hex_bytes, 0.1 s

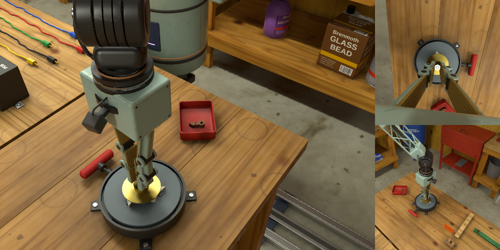R -97 563 434, 0 100 0, -75 0 66, 16. Camera 660, 0 70 71, 100 1 0

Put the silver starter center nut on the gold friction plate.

800800800800801A07FFC
